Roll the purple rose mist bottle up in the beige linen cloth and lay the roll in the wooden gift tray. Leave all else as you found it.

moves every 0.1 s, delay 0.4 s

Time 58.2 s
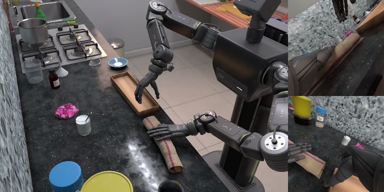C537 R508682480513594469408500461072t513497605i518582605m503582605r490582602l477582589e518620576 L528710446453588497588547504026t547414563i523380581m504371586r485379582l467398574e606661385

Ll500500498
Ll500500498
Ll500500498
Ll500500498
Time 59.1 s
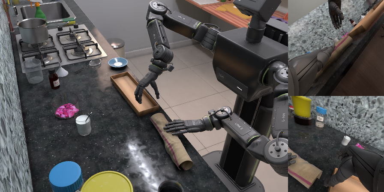C537 R508682480513594469408500461072t513497605i518582605m503582605r490582602l477582589e518620576 L542710452453588497588547504025t547413563i523380581m504371586r485379582l466396571e610666385

R504499496 L479467466500500498500l500501503
R509500489 L485465456500500497500l500501503
R517500477 L494466448500500495500l500501503e541459484
R526500464 L502468443501500494500l500501502e548460487
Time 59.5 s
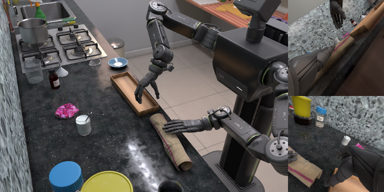C537 R508682480513594469408500461072t513497605i518582605m503582605r490582602l477582589e519620576 L538706448453588497588547504025t547413563i523380581m504371586r485379582l466396568e610660383

R532501454 L506470442501500493500
R536502449e490492434 L508471441501500493500
R536503448499500500500e494495431 L508472441501499492500
R534506448e498498432 L508471442501499493500
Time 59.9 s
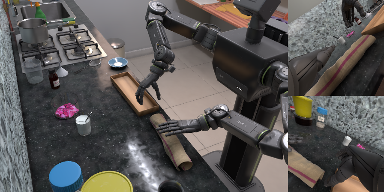C537 R511682476513594469408500461072t513497605i518582605m503582605r490582602l477582589e516619569 L534696434457590497590543504025t547413563i523380581m504371586r485379582l466396571e622647378

R531509450e501503435 L508472444501499493500
R527512453e504508440 L508474446500500493500
R522513460e505510450 L507477453500500494500
R516512468e506509460 L505481464500500495500
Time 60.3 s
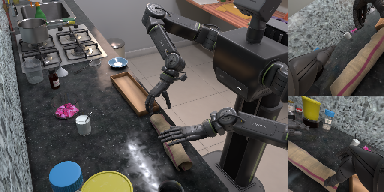C537 R522683459513594469408500461072t513497605i518582605m503582605r490582602l477582589e513616546 L536687414465594498594535504025t547413563i523380581m504371586r485379582l466397572e638638377

R511509479e504508474 L504487478
L502493490500500498500
hold
hold
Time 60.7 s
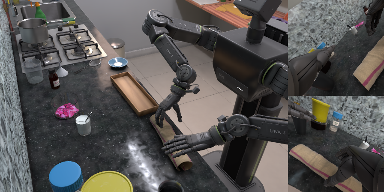C537 R530687443513594469408500461072t513497605i518582605m503582605r490582602l477582589e515619528 L539679397472596499596528505025t547413563i523380581m504371586r485379582l466397572e646634378

R500499501
hold
R499500501
R495507500500502500500
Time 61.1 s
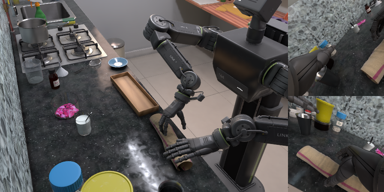C537 R532689439513594468408500461072t513497605i518582605m503582605r490582602l477582589e516620525 L539677392475597499597525505025t547413563i523380581m504371586r485379582l466397572e646634378

R491515498500504500500t500502500i500498500m500498500r500498500l500498501
R491524498500504500500t500508500i500492500m500492500r500492500l500493503
R493529498500504500500t500511500i500489500m500488500r500489500l500489503
R496529500t500511500i500489500m500488500r500489500l500490502e498518492
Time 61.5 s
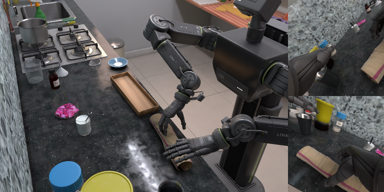C537 R531690439513594468407500462072t513497605i518582605m503582605r490582602l477582589e516620525 L539677392475597499597525505025t547413563i523380581m504371586r485379582l466397572e646634378

R499525501t500502500i500499500m500499500r500495500l500496500
R502516502t500509500i500496500m500498500r500495500l500497500
R503508503t500502500m500498500r500498500l500499500
R505502503t500503500l500499500
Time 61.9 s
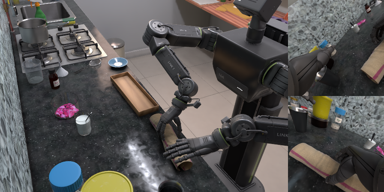C537 R529698438512594468406500466052t513507605i518571606m503571606r490572602l477571592e515626522 L539677392475597499597525505025t547413563i523380581m504371586r485379582l466397572e646634378

R505500503t500505499i500497499m500497499r500496500l500496500
Rt501515498i500492499m500495499r500495500
Rt501519497i500490499m500494499l500496500
Rt501515497i500491499r500496500l500497500
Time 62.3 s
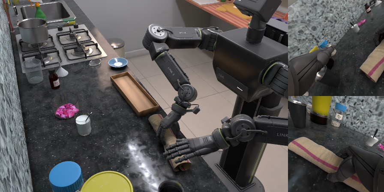C537 R529703438512594468406500466046t513510605i518569606m503569606r490568602l477569592e515629521 L539677392475597499597525505025t547413563i523380581m504371586r485379582l466397572e646634378

R501499502t501516497r500496500l500497500
Rt501521496i500488499m500493499
Rt501522496r500496499
Rt500523496i500488499l500498500
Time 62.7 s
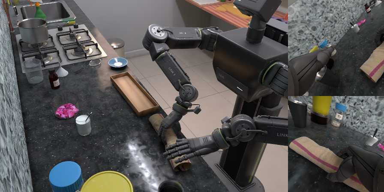C537 R530703438512594468406500466044t513512605i518568605m503567605r490566603l477566592e515629520 L539677392475597499597525505025t547413563i523380581m504371586r485379582l466397572e646634378

hold
Rt500523495i500487498r500496500l500498500
Rm501493499
hold
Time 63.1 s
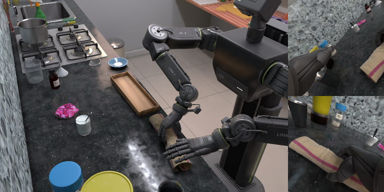C537 R530703438512594468406500466043t514511605i518568605m503566605r489565602l477564592e515629521 L539677392475597499597525505025t547413563i523380581m504371586r485379582l466397572e646634378

hold
Rl500498500
Rt500524495
hold
R500499502
Rr500496499
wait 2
R500488503
R500476504
R498459506e502472514
R496448511499499500500e503465522
R489448525500498501500
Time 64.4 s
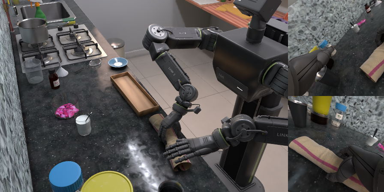C537 R530702439512594468406500466043t514511605i518567605m504566605r489564602l477564592e515629521 L539677392475597499597525505025t547413563i523380581m504371586r485379582l466397572e646634378

R482458541500497500500
R475474555500496500500
R471488562500495500500e496498577
R470496564500495500500e501504579
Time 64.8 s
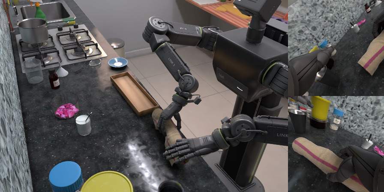C537 R529688442512594468406500466043t514511605i518567605m504566605r489564602l477564592e515619528 L539677392475597499597525505025t547413563i523380581m504371586r485379582l466397572e646634378

R471498564500495500500e508507580
R472499564500495500500e514512580
R471499564500494500500
R471499564500494500500e526527578
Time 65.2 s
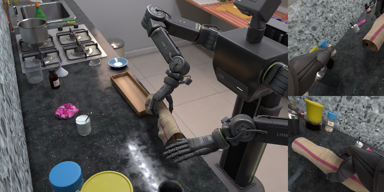C537 R520682460513594468408500461043t514511605i518567605m504566605r489564602l477564592e514616552 L539677392475597499597525505025t547413563i523380581m504371586r485379582l466397572e646634378

R470499565500495500500e532533575
R471499564500495500500e536538568
R470499565501495500500e539537559
R471499564501495501500e540533549
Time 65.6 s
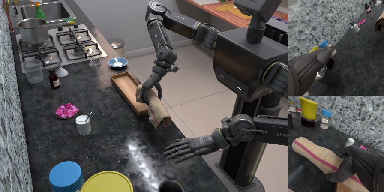C537 R509682484516594469411500454043t514511605i518567605m504566605r489564602l477564592e519622580 L539677392475597499597525505025t547413563i523380581m504371586r485379582l466397572e646634378

R471501563501495501500
R474507557500495501500
R478515550
R484520537
